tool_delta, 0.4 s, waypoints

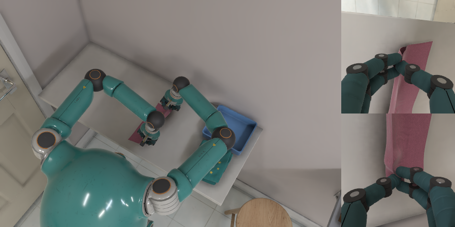R -2 1422 886, -22 96 14, -83 -26 49, 0, tips 0 -5 142, 12 5 144, -12 3 143. L -104 1421 711, -22 97 12, -84 -25 48, 0, tips 0 5 142, 12 -3 144, -12 -4 145. Base. Camera 2280, 0 86 51, 100 -1 0

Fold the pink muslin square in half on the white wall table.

R499472507490501500500t500524484i500480490m500483490 L502472509490501500500t500476484i500518490m500522487 B500500500
